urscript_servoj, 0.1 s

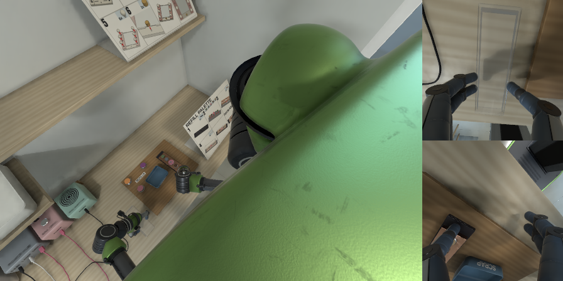R joints -28 -24 102 -39 -65 -93, 330 -150 35, 6 9 -99, -72 69 2, 112, tips 0 -66 145, 12 62 147, -12 62 147. L joints -1 -13 94 40 -82 85, 364 147 34, 1 1 -100, 0 -100 -1, 49, tips 0 33 144, 12 -34 146, -12 -34 146. Torso joints 762. Base. Camera 68 -51 969, 28 -38 -88, -80 -60 0
servoj([-0.4863, -0.4120, 1.7742, -0.6797, -1.1285, -1.6259]) # right
rq_move(29) # right
set_thumb([0.000, -0.066, 0.145]) # right
set_index([0.012, 0.062, 0.147]) # right
set_middle([-0.012, 0.062, 0.147]) # right
servoj([-0.0247, -0.2299, 1.6382, 0.6924, -1.4271, 1.4781]) # left
rq_move(155) # left
set_thumb([0.000, 0.033, 0.144]) # left
set_index([0.012, -0.034, 0.146]) # left
set_middle([-0.012, -0.034, 0.146]) # left
set_torso([0.762])
set_base([0.000, 0.000, 0.0000])

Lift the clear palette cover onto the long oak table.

servoj([-0.4519, -0.4040, 1.7555, -0.6270, -1.1070, -1.6718]) # right
rq_move(59) # right
set_thumb([0.000, -0.057, 0.148]) # right
set_index([0.012, 0.063, 0.147]) # right
set_middle([-0.012, 0.063, 0.147]) # right
servoj([-0.0193, -0.2161, 1.5775, 0.6898, -1.3940, 1.4444]) # left
rq_move(185) # left
set_thumb([0.000, 0.001, 0.133]) # left
set_index([0.012, -0.006, 0.138]) # left
set_middle([-0.012, -0.006, 0.139]) # left
